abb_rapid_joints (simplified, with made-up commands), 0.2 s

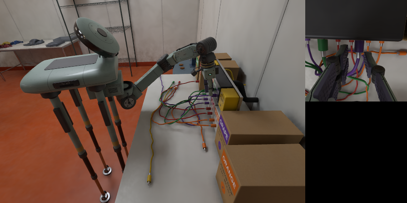R joints -19 120 68 79 -109 -109 -54, 698 -235 226, 18 -5 -98, -25 -97 0, 28. Torso joints 543. Base. Camera 302 -917 682, 9 82 -56, 98 -16 -8
MoveAbsJ [-19.4,119.8,67.6,79.0,-108.5,-108.9,-54.0], v10, fine, tool0;
g_MoveTo 27.6;
Set_torso [542.7];
Set_base [0.0,0.0,0.0];

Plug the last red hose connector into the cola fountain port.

MoveAbsJ [-26.3,120.9,64.4,82.6,-110.9,-110.6,-58.8], v300, fine, tool0;
Set_base [0.1,0.0,0.0];
